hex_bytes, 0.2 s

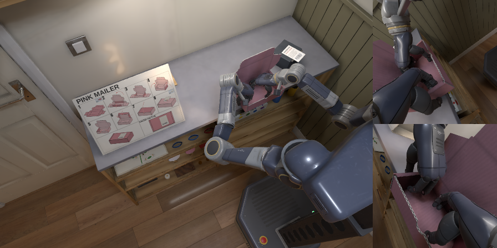R 325 1105 767, 0 100 1, -84 -1 55, 62, tips 15 9 124, 24 86 125, 6 86 125, -10 41 65, -22 40 58. L 231 1098 705, -9 100 -2, -89 -9 -45, 14, tips 16 -31 124, 23 -60 125, 6 -61 124, -9 -44 55, -22 -42 52. Base. Camera 1961, -4 88 47, 100 4 0

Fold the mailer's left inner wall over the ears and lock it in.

80280980480080080059880080080080080080080080080080080080080080080080780E6E28738067C96647F38D77FF80074380D80073C8107F780784D7F67F981F800800800
